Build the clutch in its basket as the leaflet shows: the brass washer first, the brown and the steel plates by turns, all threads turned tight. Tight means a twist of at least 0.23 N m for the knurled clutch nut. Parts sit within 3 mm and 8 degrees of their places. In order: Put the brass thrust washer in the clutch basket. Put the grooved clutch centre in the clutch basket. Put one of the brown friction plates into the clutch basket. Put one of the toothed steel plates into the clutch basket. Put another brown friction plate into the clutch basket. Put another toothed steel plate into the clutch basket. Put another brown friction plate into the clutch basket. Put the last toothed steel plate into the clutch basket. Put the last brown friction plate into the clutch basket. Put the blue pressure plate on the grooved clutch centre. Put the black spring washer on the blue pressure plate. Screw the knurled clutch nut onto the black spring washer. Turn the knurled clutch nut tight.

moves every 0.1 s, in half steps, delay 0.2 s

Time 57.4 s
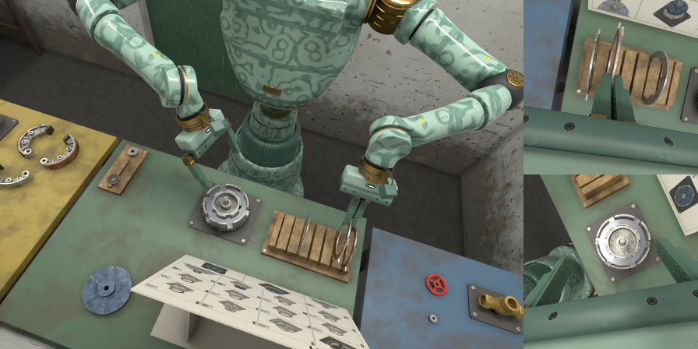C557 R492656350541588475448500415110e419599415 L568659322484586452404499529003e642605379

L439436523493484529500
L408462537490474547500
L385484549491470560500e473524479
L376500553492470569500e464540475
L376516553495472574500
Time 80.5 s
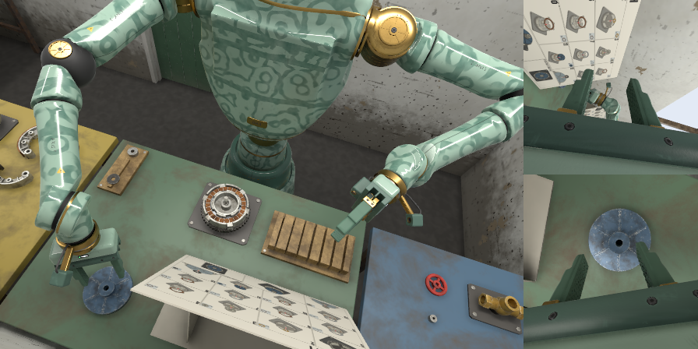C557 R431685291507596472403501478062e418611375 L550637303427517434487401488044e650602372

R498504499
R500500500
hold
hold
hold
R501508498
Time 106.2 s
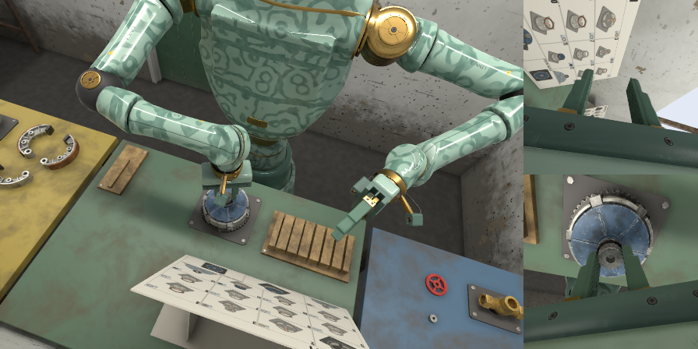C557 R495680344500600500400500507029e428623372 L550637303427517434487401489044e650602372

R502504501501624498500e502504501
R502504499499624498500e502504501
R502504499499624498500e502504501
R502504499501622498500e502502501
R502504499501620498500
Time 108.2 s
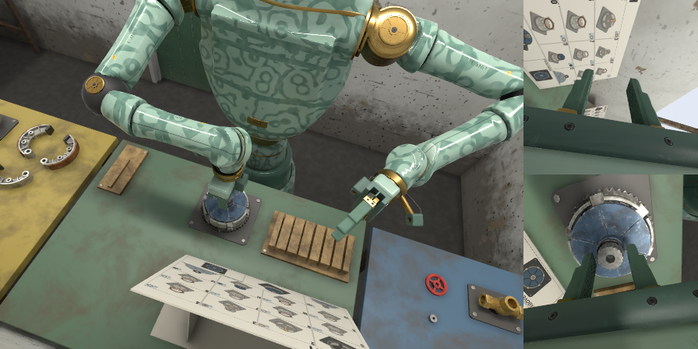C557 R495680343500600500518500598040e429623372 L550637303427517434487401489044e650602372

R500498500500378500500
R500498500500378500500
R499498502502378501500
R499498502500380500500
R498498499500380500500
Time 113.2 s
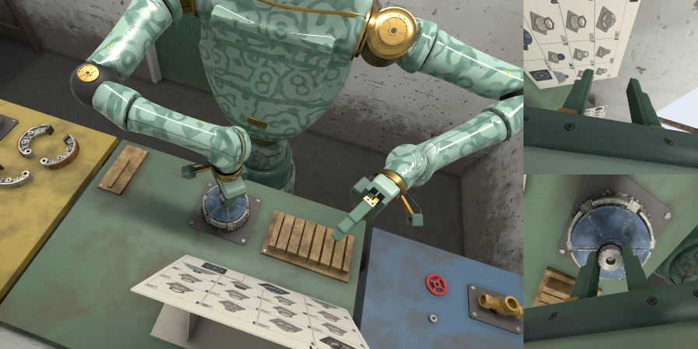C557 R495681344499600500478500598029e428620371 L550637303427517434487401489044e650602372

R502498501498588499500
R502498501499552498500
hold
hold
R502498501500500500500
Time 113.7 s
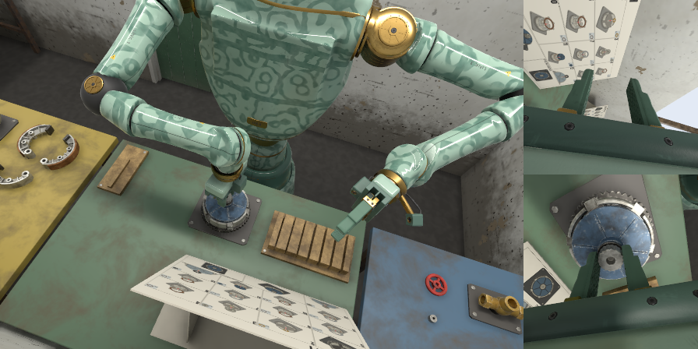C557 R495681344500600500551500586029e429626373 L550637303427517434487401489044e650602372

hold
R502498501500498500511
hold
hold
R499500502500500500500
R499500502500494500500
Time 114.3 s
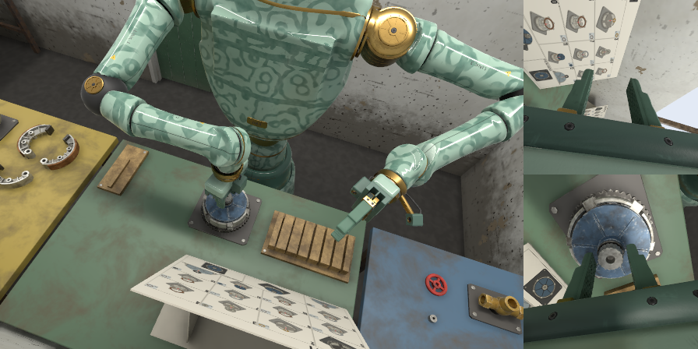C557 R495681344500600500550500586040e429626373 L550637303427517434487401489044e650602372

R500500500500466500500
R500500500500432500500
R500498500500402500500
R499498502500386500500
R499498502500380500500
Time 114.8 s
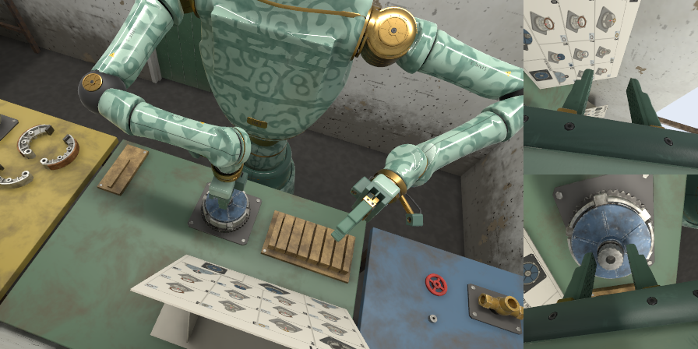C557 R495681343500600500509500600040e428622372 L550637303427517434487401489044e650602372

R499500502500378500500
R500498500500378500500
R500498500502378501500
R500498500499378502500
R500498500500378500500
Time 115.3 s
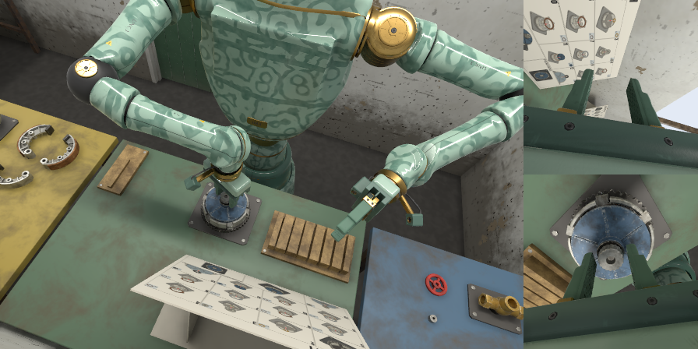C557 R495681344500600500415500552040e429612369 L550637303427517434487401489044e650602372

R499498502500380500500
R498500501500380500500
R500500500500378500500
R500498500502378501500
R500498500502378501500e507476496
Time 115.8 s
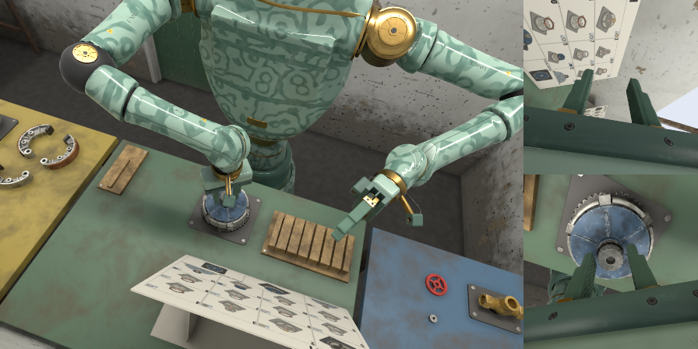C557 R495681344500600499416500446040e430602367 L550637303427517434487401489044e650602372

R499498502500380500500
R499500502500378500500
R500498500500378500500
R500498500502378501500
R499498502502380501500
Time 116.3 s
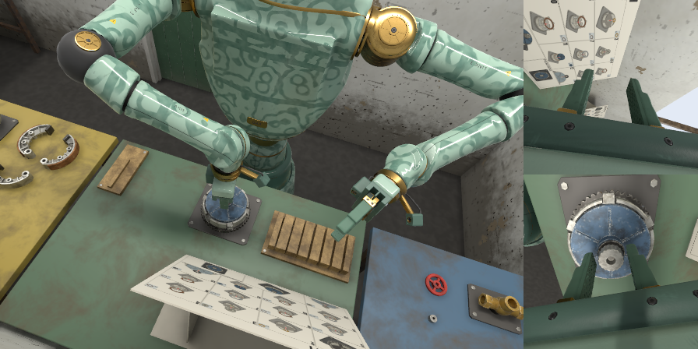C557 R495681343500600500512500401040e433595365 L550637303427517434487401489044e650602372

R499500502500378500500
R499500502500378500500
R500498500500378500500
R500498500500382500500
R499500502502394501500
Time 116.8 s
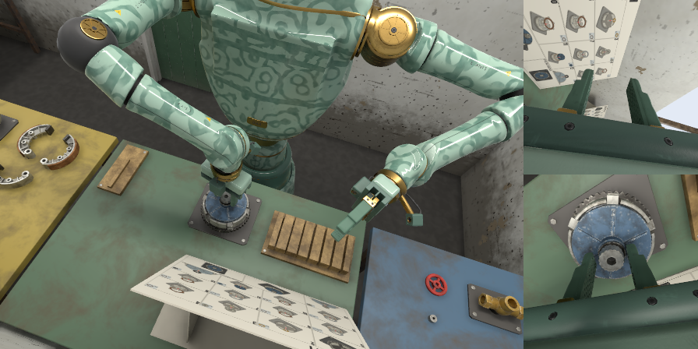C557 R495681343500600500594500467040e436589365 L550637303427517434487401489044e650602372

R499498502502412501484
R500498500500446500500
hold
hold
R500500500500506500500
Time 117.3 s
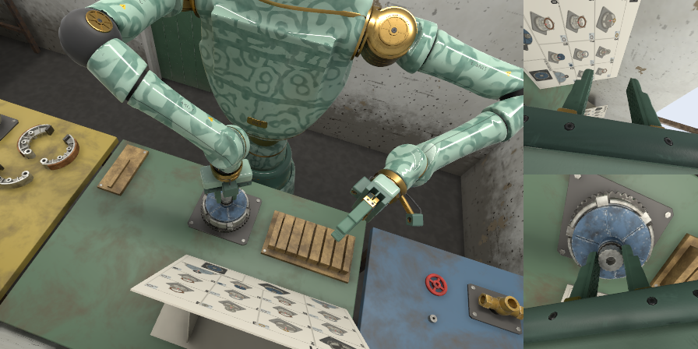C557 R495681344500600500596500530029e438586364 L550637303427517434487401489044e650602372

R500500500500536500494
R500500500500570500500
R500500500500598500500
R500500500500614500500
R500500500500620500500
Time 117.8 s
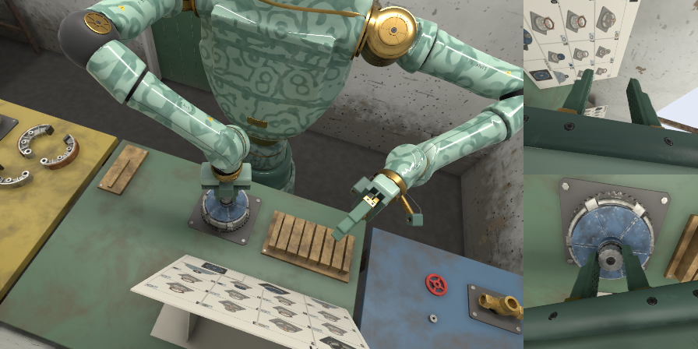C557 R495681344500600500599500485029e437588365 L550637303427517434487401489044e650602372

R500500500500622500500
R500500500500622500500
R500500500500622500500e489528503
R500500500498622499500
R500500500498622499500
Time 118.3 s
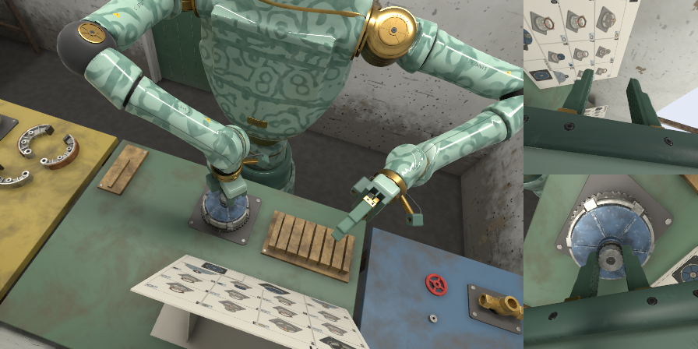C557 R495681344500600500531500405029e434594365 L550637303427517434487401489044e650602372

R500500500500622500500
R500500500500622500500
R499500502498624499500
R499500502498622499500
R499500502500622500500
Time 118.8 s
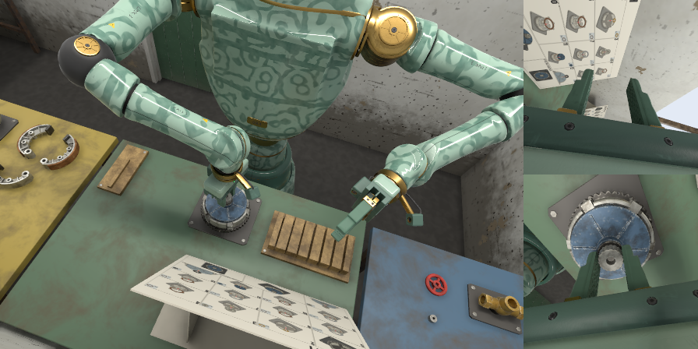C557 R495681343500600500428500431029e431601366 L550637303427517434487401489044e650602372

R499500502500622500500
R499500502500622500500
R499500502500622500500
R502500501498622499500
R502500501498622499500
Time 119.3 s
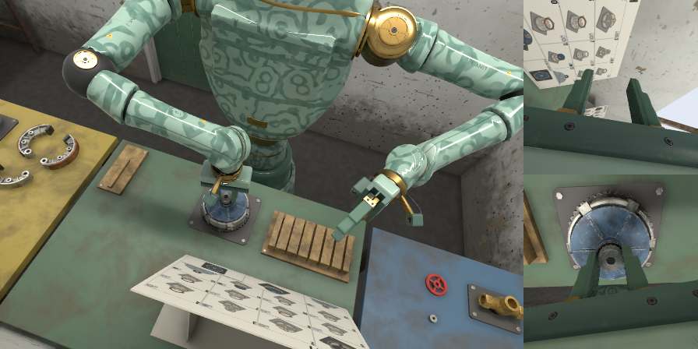C557 R495681343500600500406500534029e429610368 L550637303427517434487401488044e650602372

R502500501499622498500
R502500501499622498500
R502500501499622498500
R502500501499618498500
R502500501499606498500
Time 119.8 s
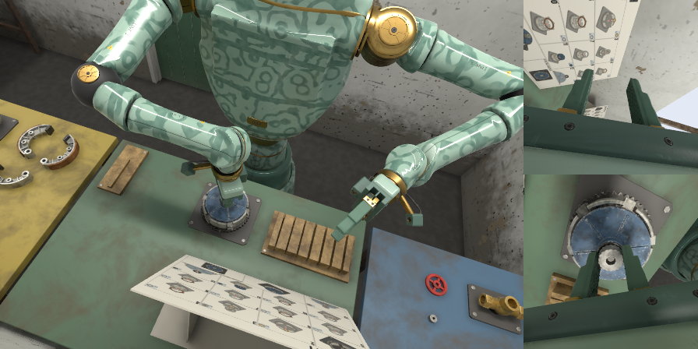C557 R495681344499600500490500599029e428620371 L550637303427517434487401489044e650602372

R502500501499588498500
R502500499498552499500
R502500499500520500500
hold
hold
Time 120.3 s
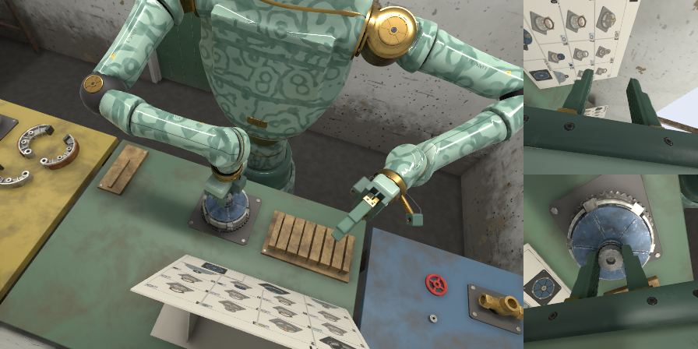C557 R495681344500600501551500586029e429626373 L550637303427517434487401489044e650602372

R502500499498498499511
hold
hold
R499498502
R499498502500494500500
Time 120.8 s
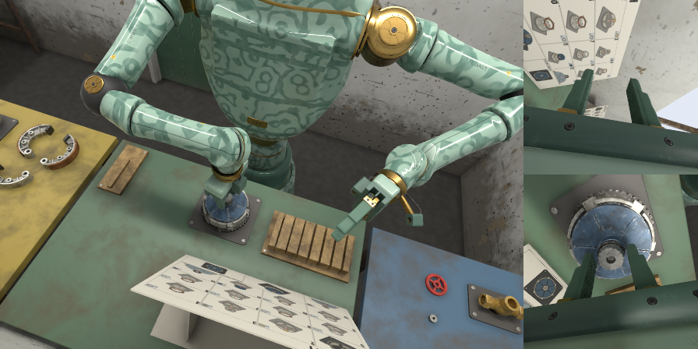C557 R495681343500600500551500586040e429626373 L550637303427517434487401489044e650602372

R499498502500464500500
R500500500502430501500
R499500502502402501500
R499500502500386500500
R500498500500380500500
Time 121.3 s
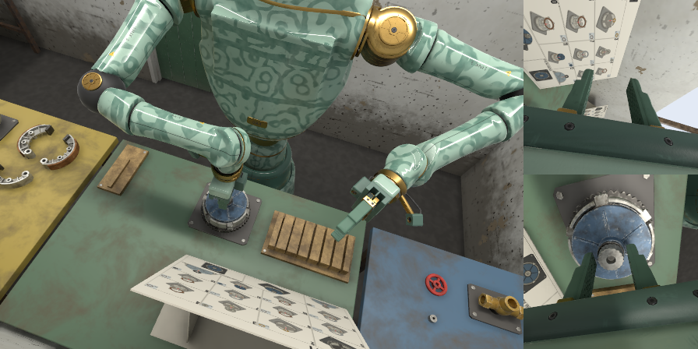C557 R495681344500600500509500600040e429622372 L550637303427517434487401489044e650602372

R500498500500378500500
R500498500500378500500
R499498502500378500500
R499498502499378502500
R499498502499378502500
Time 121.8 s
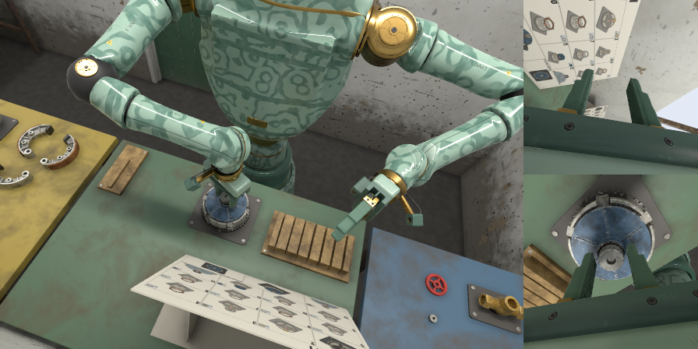C557 R495681343500600500415500552040e429611369 L550637303427517434487401489044e650602372

R500500500502378501500
R500500500502378501500
R500498500500380500500
R499498502500380500500e506476495
R499498502502378501500
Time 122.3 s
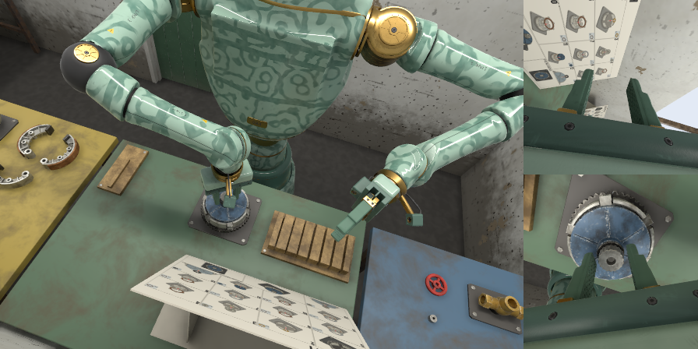C557 R495681343500600500416500446040e431602366 L550637303427517434487401489044e650602372

R500500500502378501500
R500500500500378500500
R499498502500380500500
R499498502500378500500
R500500500502378501500
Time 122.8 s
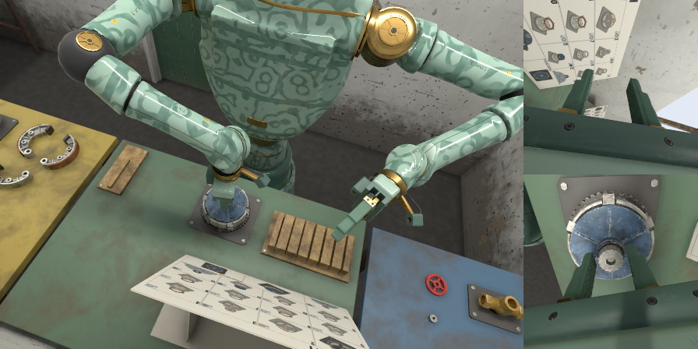C557 R495681344500600500511500401040e433595365 L550637303427517434487401489044e650602372

R500500500502378501500
R500498500500378500500
R499498502500378500500
R499498502502380501500
R499500502502392501500
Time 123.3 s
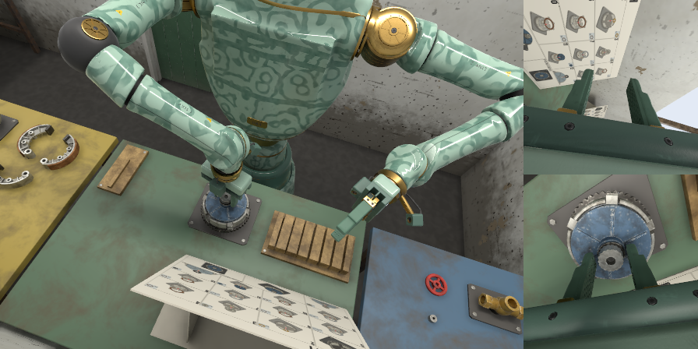C557 R495681343500600500594500466040e436589365 L550637303427517434487401489044e650602372

R500498500500412500484
R500498500500448500500
hold
hold
R500498500500506500494
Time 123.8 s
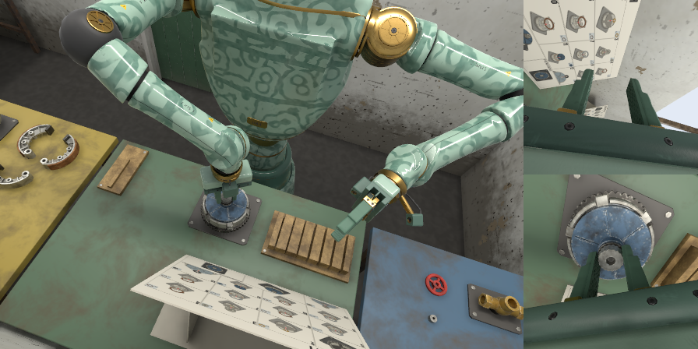C557 R495681344500600500596500529029e438586364 L550637303427517434487401489044e650602372

R500498500500534500500
R500498500500570500500
R500498500500598500500
R500500500500614500500
R500498500500620500500
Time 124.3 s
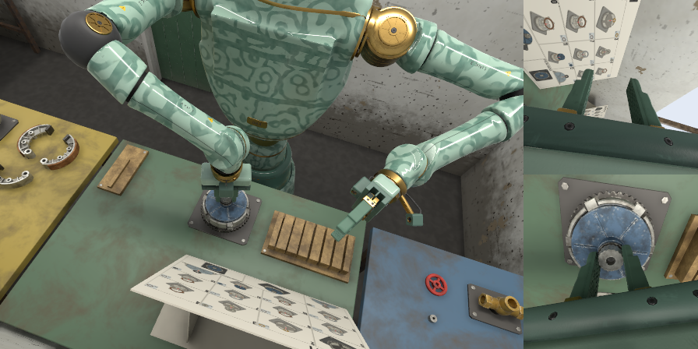C557 R495681344500600500599500485029e437588364 L550637303427517434487401489044e650602372

R500498500500622500500
R500498500498622499500e484526504
R500498500498622499500
R500498500498622499500
R500498500500622500500
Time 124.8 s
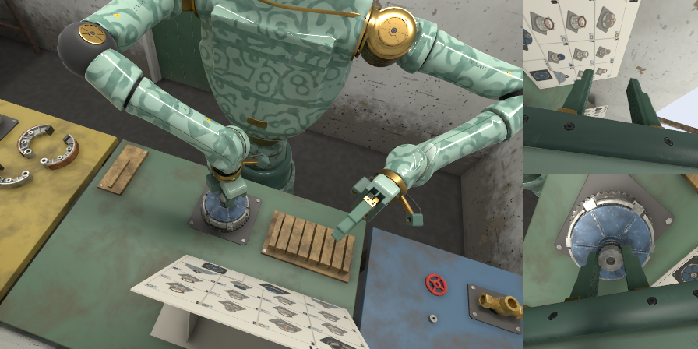C557 R495681344500600500531500405029e434594365 L550637303427517434487401488044e650602372

R500498500498622499500
R500498500498622499500
R500498500498622499500
R500498500498622499500
R500498500498622499500
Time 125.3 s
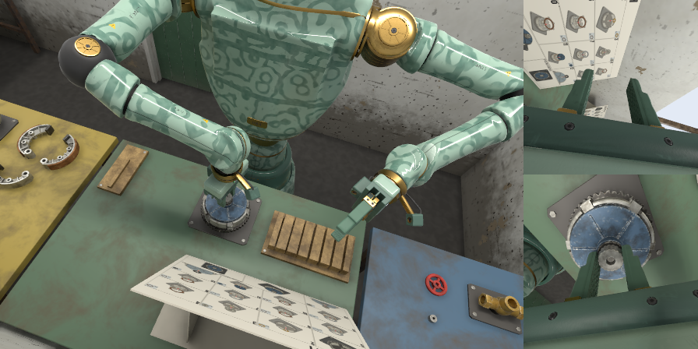C557 R495681343500600500428500430029e431601366 L550637303427517434487401489044e650602372

R500498500498622499500
R500498500498622499500
R500498500498622499500
R500498500498622499500
R502498501498622499500
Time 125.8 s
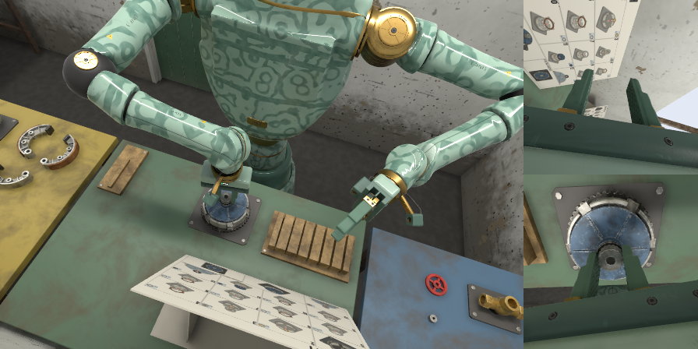C557 R495681344500600500406500534029e429610368 L550637303427517434487401489044e650602372

R502498501498622499500
R502498501499622498500
R502498501499620498500
R502498501499618498500
R502498501499608498500
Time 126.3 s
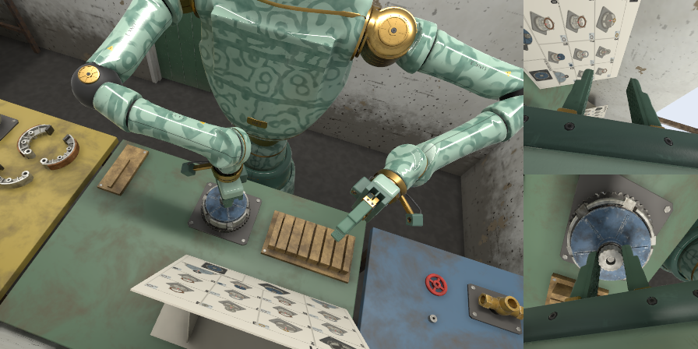C557 R495681344499600500489500599029e428620371 L550637303427517434487401489044e650602372

R502498501499590498500
R502498501498552499500
R502498501498518499500
hold
hold
